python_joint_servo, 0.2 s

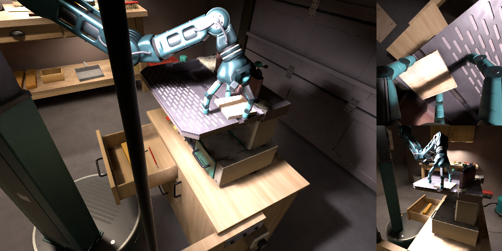R joints 76 50 66 -22 -82 -148, 188 -585 965, 0 0 -100, 36 93 0, 118, tips 0 -63 152, 63 36 152, -57 33 153. Torso joints 670. Camera -385 -632 1344, 74 22 -64, 32 -95 4
arm.servo_j([1.320, 0.876, 1.146, -0.382, -1.430, -2.585])
arm.gripper.move(0.118)
arm.move_thumb(0.000, -0.063, 0.152)
arm.move_index(0.063, 0.036, 0.152)
arm.move_middle(-0.057, 0.033, 0.153)
torso.move(0.670)

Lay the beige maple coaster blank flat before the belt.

arm.servo_j([1.316, 0.875, 1.142, -0.390, -1.427, -2.583])
arm.gripper.move(0.103)
arm.move_thumb(0.000, -0.051, 0.152)
arm.move_index(0.063, 0.036, 0.153)
arm.move_middle(-0.046, 0.026, 0.154)
